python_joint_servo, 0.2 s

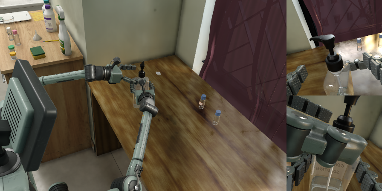R joints 67 -12 -55 54 -99 32 -34, 685 358 138, 32 92 -21, 94 -33 0, 75. L joints 36 71 -24 118 -145 47 46, 674 363 200, 97 -3 -25, -3 -100 0, 106. Torso joints 229. Camera 184 -578 917, 38 68 -62, 89 -44 5
right.servo_j([1.166, -0.216, -0.955, 0.941, -1.733, 0.563, -0.588])
right.gripper.move(0.075)
left.servo_j([0.637, 1.241, -0.415, 2.051, -2.524, 0.828, 0.797])
left.gripper.move(0.106)
torso.move(0.229)

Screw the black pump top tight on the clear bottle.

right.servo_j([1.165, -0.216, -0.954, 0.941, -1.732, 0.561, -0.591])
right.gripper.move(0.066)
left.servo_j([0.785, 1.209, -0.470, 2.004, -2.340, 0.987, 0.667])
